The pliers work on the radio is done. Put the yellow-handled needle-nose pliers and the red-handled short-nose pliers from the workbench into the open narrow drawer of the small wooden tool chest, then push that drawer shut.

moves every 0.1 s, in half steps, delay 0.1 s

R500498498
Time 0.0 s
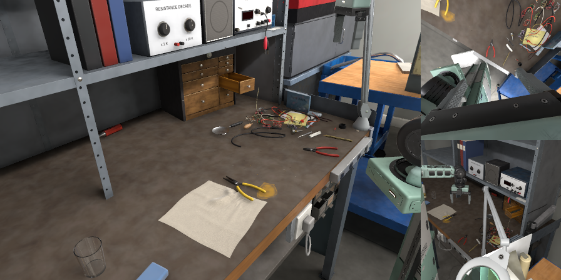C528 R596546475500600500496500600110e630490397

R500500498
hold
Re500492500
R502498498e500484500
Re500480500
Re500478500
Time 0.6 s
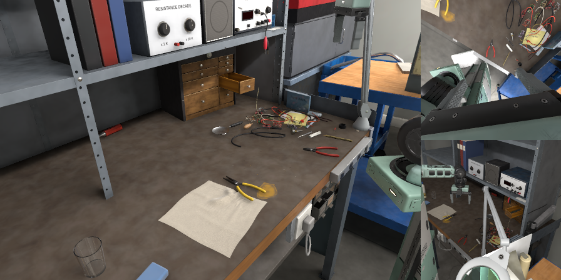C528 R596546475500600500496500600110e630488397

Re500474500
Re500470500
Re500468502
Re498464502
Re497462504
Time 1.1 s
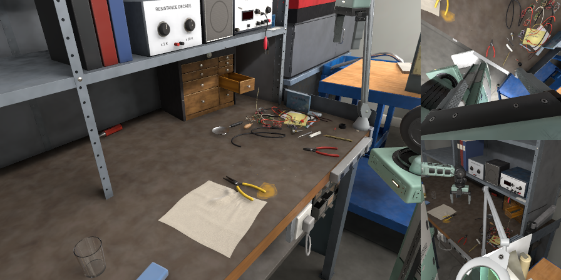C528 R596546475500600500496500600110e630481397

R500500498e497458504
Re497456506
Re495454507
R502500498e495454507
Re494454509
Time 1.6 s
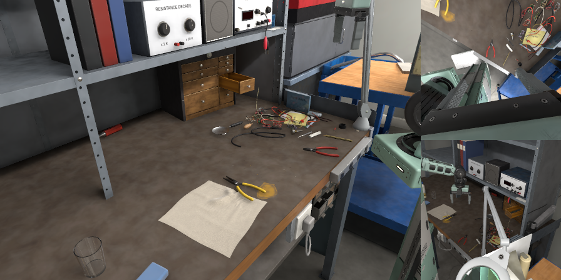C528 R596546475500600500496500600110e629471398

Re494454511
Re492454511
Re492454513
Re490454512
Re489456514
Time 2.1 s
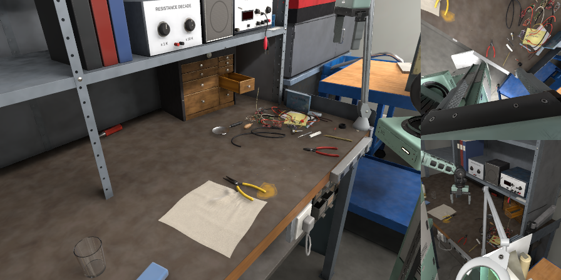C528 R596546475500600500496500600110e627459401

Re489456514
Re489456516
Re489456518
Re487458518
Re487460518
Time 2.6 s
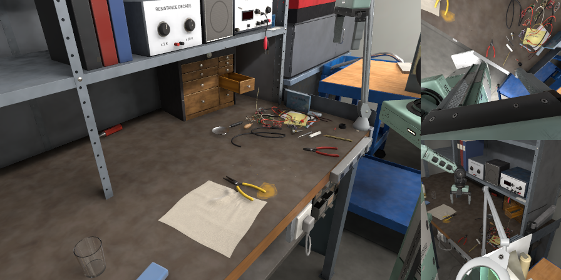C528 R596546475500600500496500600110e624447405

R502498498e489466516
Re491472515
Re492476513
R500496498e492480511
Re495484507
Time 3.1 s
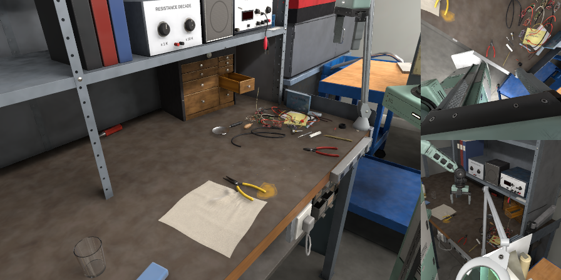C528 R596546475500600500496500600110e621439410

hold
Re497492504
hold
hold
hold
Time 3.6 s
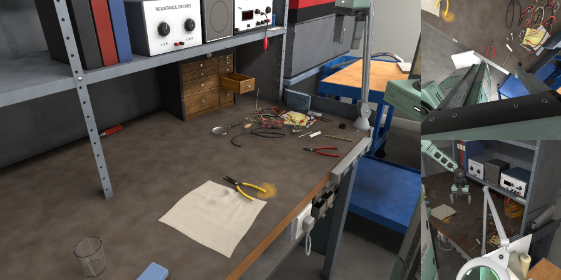C528 R596546475500600500496500600110e620436411

hold
R483510491500506500497
R460526485502512502492
R433544477502518502500
R419552472501522504486
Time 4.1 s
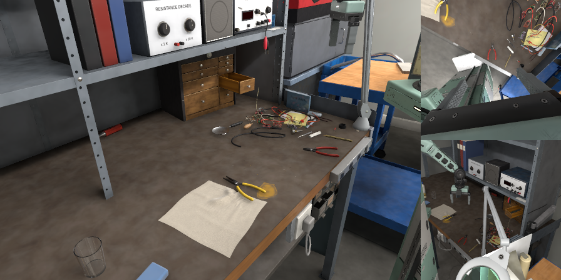C528 R590550474499600500501500600109e618437413

R410558469501524504500
R410560467501526506496
R411560465503526509500
R413562463504526511495
R414564459504526513500
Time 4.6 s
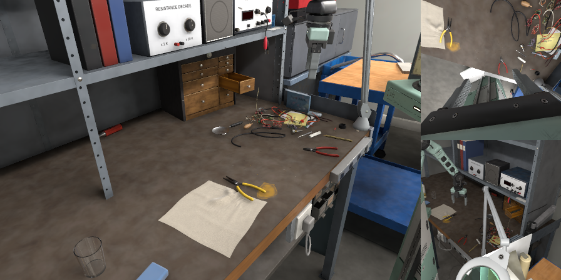C528 R567566466495600503523499597087e605440421

R416564458504526513496
R418564456508524515500
R419566452509524520496
R426566447511524522500
R430566444512524524500
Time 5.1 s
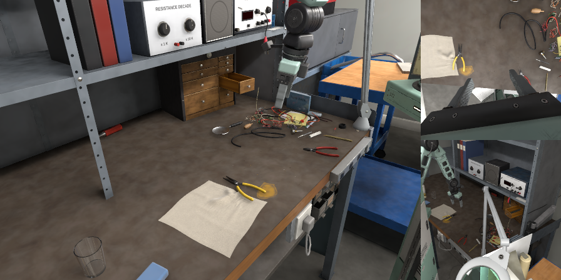C528 R546583455483598510545498589079e586447426

R433566442514524527500
R439564441515522529496
R445564438517520531500e407572501
R453560440519520532500
R460556439519518532500
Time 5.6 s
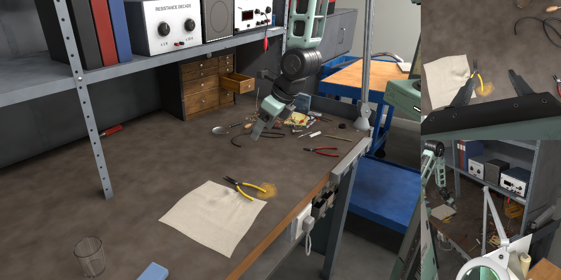C528 R530600440464589528562500578075e565461427

R465552441519516532500
R471548442521514532500
R479542446521512532500
R487530455516508525500
R493520470511506518500
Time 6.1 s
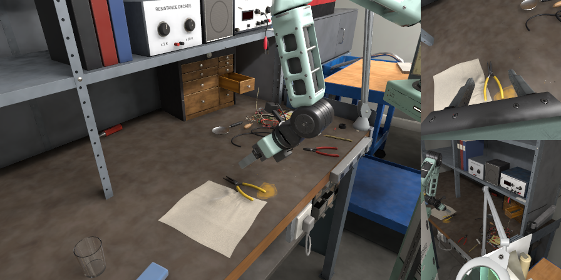C528 R522614426448571548571505570075e541487415

R496508485507504509500
hold
R500498498502500502500
hold
hold
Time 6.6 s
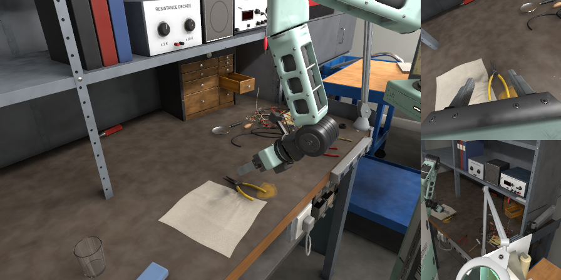C528 R521616423445565552573507568075e536495409

R502498498
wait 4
R504496499
hold
hold
hold
R502514500504500503500
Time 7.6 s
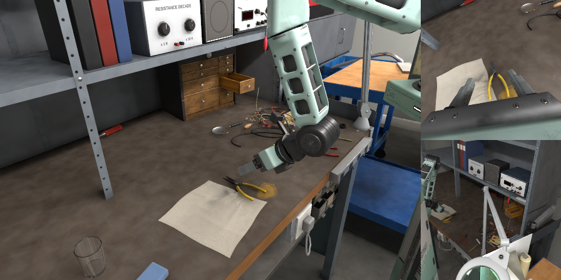C528 R521615423445565552572507569075e536495409

R502532502505500505500
R499550506509502508500
R499558508511502510500
R501560504511502510500
R502554502507502507500e485578493
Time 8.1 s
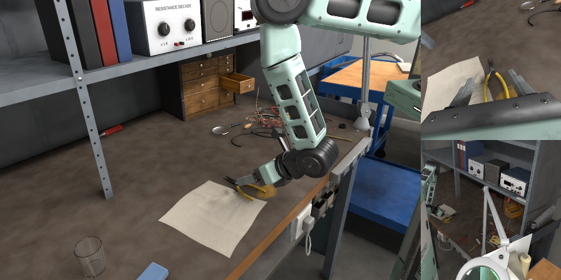C528 R521627424442559556573507568075e531509406

R502542502
R502532500
R502516498
R502506498
hold
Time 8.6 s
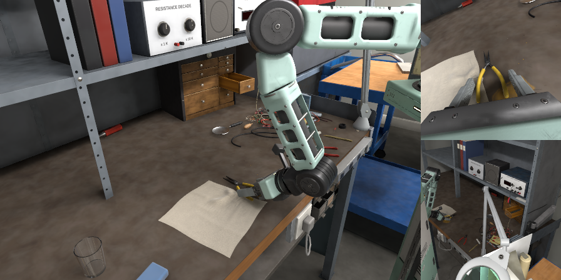C528 R521635424441556558573507568075e529522405

R502502498500500500460
R502502498498500500460
R502502498498500500460
hold
R498500498498498502460
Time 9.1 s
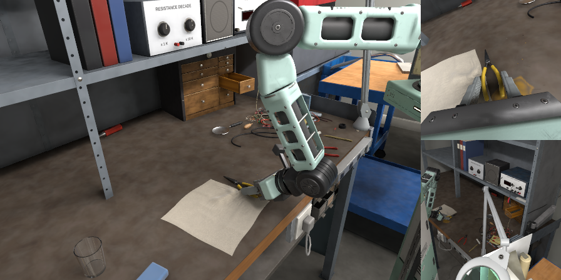C528 R521635424441555559573506568045e529523404

R500500498498498502490
R500500498498500500490
R500500498498500500490
hold
hold
hold
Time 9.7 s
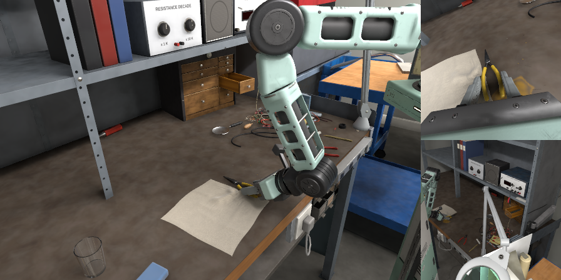C528 R521635424441556558573506568045e529523404

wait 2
R500478498
R501452504
R506426523
R511416544500500498500
R515424567499502496500
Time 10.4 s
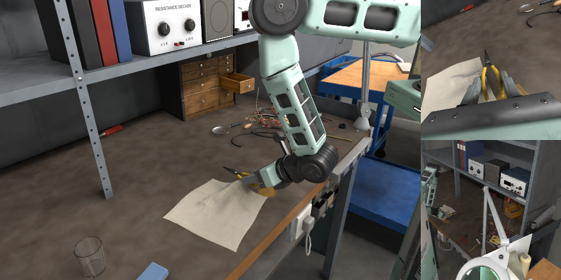C528 R521625427441556558573507568044e530514406

R519436582497502493500
R521444593497502493500e540426574
R521446595499502494500e544428574
R521448595499502494500e550430567
R521446595499502496500
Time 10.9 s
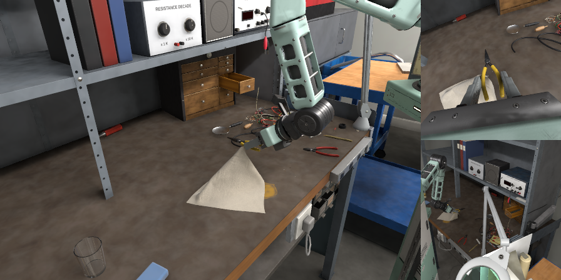C528 R526610449445561557574504567044e539493422

R523446595499502496500
R522448597497502493500
R520452597
R520456599499502496500
R522462601499504496500
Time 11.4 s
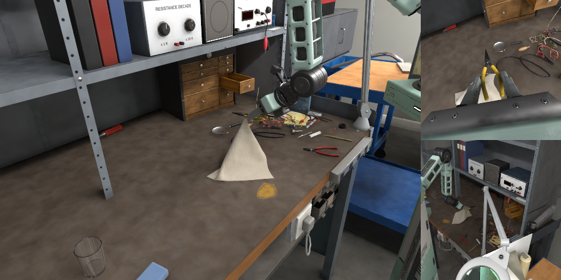C528 R531597475449565557575502566044e555475436

R522464601
R523468603500502498500
R523472603500502498500
R521476605
R521480605500502500500
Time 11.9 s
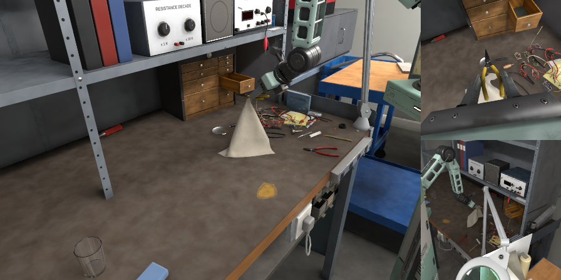C528 R536590501452566557577500564044e569468447

R523484605
R523488607502502500500
R523490605502502500500
R521490605
R521488603502502502500
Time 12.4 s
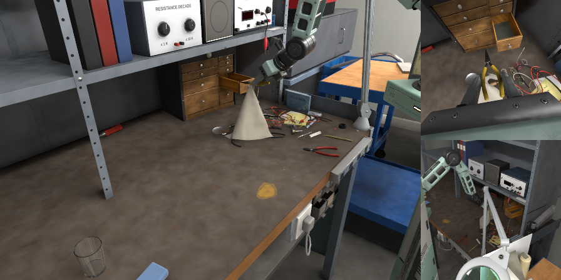C528 R541587529453566558578500563044e580470459

R520488597
R518492576502502500500
R512492551500502500500
R506494525
R504494511
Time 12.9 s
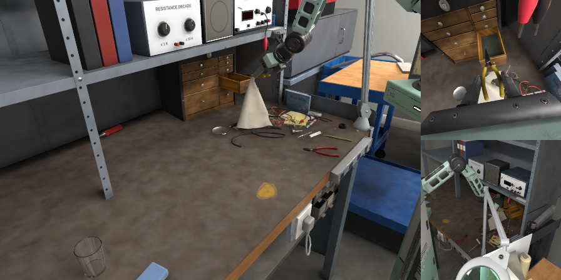C528 R545585549454566559579500562044e589475470

hold
hold
hold
R500498498
hold
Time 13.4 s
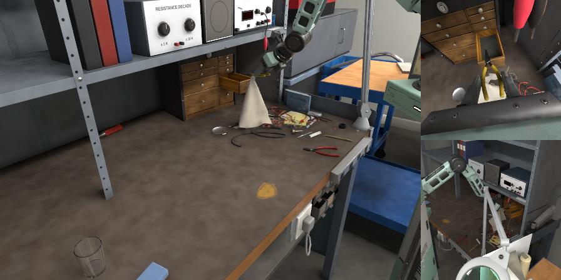C528 R545585550454566559579500562044e590476471

hold
hold
hold
hold
hold
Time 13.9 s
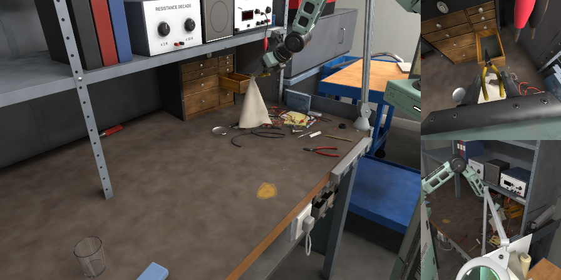C528 R545585550454566559579500562044e590476471

hold
hold
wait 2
R505494495
R515482484
R525466472
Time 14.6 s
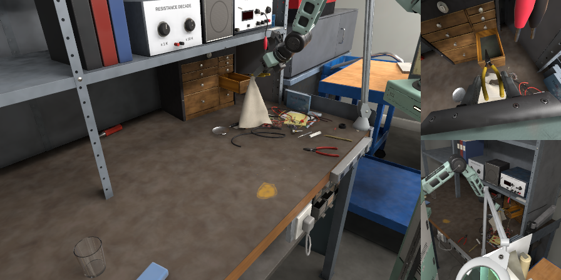C528 R545585550454566559579500562044e590476471

R533454461500498500500
R536448455
R538446452
R537446449498498500500
R530448442
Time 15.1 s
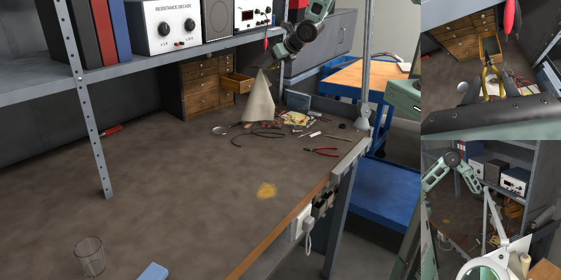C528 R553575541453566559578500562044e596464463

R519450432
R496458416500498500500
R477468409498496498500
R455482405
R441490403
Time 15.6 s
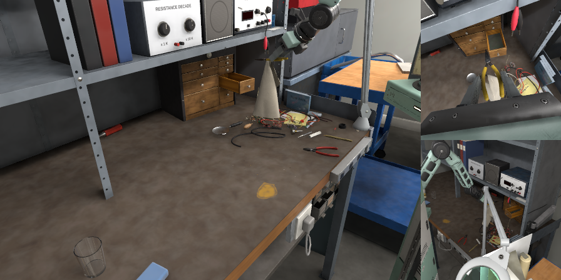C528 R554564522453567557577500564044e600451448

R433496402500498500500
R435496404
R435496404498498500500
R435496402498496498500
R435496402
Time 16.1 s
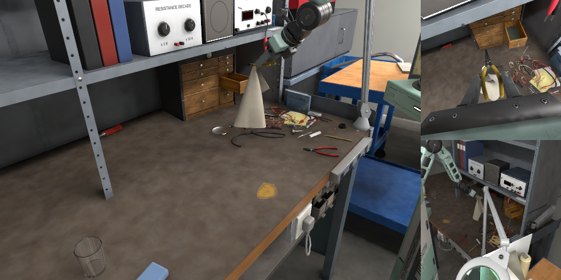C528 R538563498452568556576500565044e589448432

R437498402
R441498405500498500500
R443498403
R445498404
R447500406
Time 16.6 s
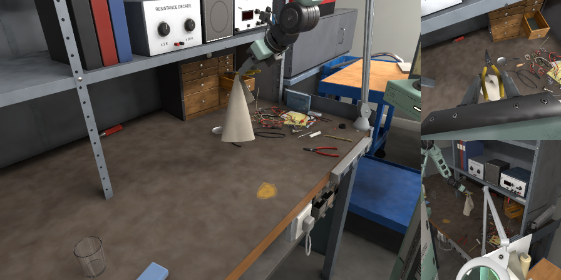C528 R522563474452569554574499567045e581447415

R449500406500498502500e481506442
R452500409e485508445
R454500409e486510441
R454500409
R456500410
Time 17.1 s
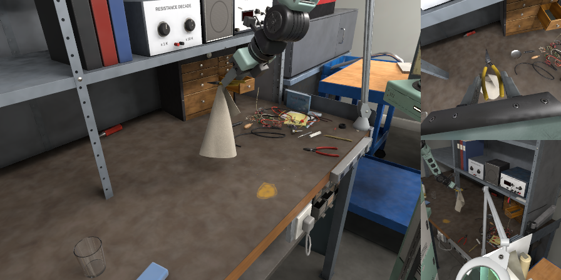C528 R509563450451569554574500567045e576449398

R458502410
R462502411
R462502411502498502500
R462502413
R460502412
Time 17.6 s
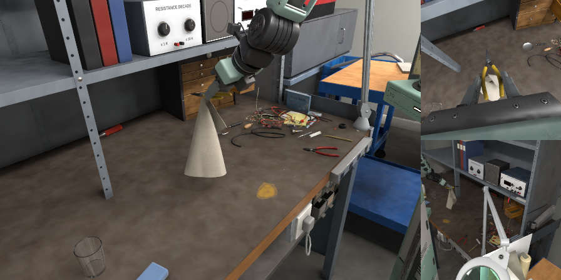C528 R498564427451568554574500568044e573453383

R460500412
R460502410
R462502413502500502500
R462502411
R464504413
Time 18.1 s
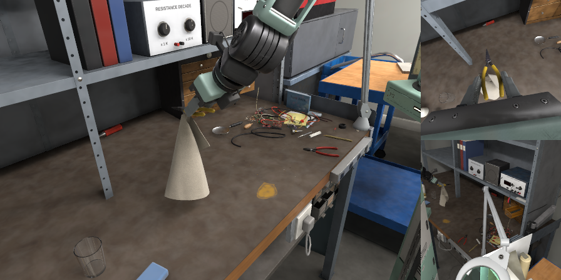C528 R487565405450567554573500568044e569458373

R465510419
R479526444502498502500
R491540466503498505500
R504544488503498505500
R510542502504500503500
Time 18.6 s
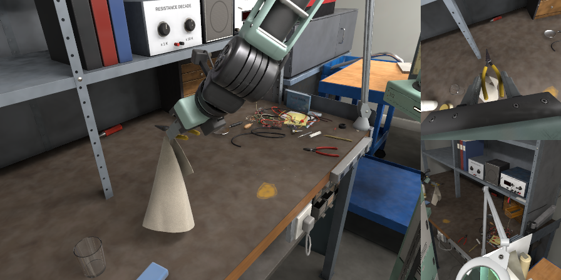C528 R480571388449566555573500568044e564466365

R514540511504500503500
R516542513504500503500
R523544518504500503500e491530470
R529546523
R536546528502500502500
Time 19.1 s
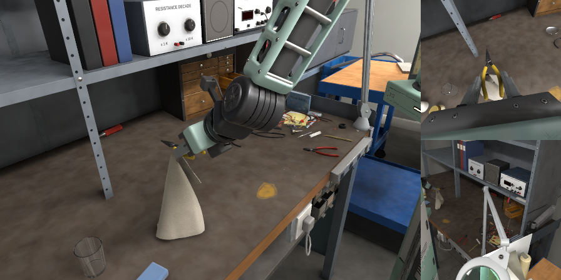C528 R483582390447563557573500568044e560474359

R539548533
R541548535502500502500
R542548537
R543546536502500502500
R543546536
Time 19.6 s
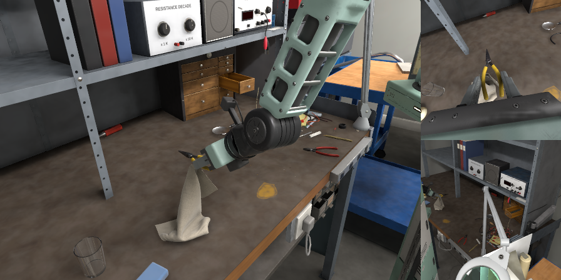C528 R492595399446562557573500568044e557481354

R541546535502502500500
R541548535502502500500
R541546535502500502500
R541546535502500502500
R541546535502500502500
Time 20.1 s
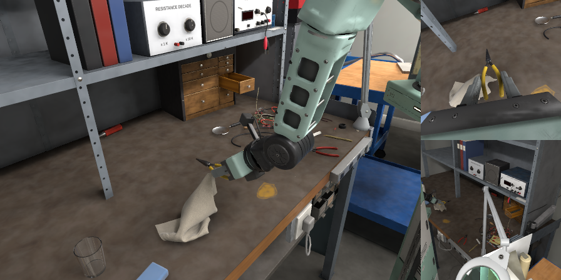C528 R502608408446560559573500568045e551491355

R543548536
R543548536502500500500
R541546535502500500500
R541546535502500502500
R541546535502500502500
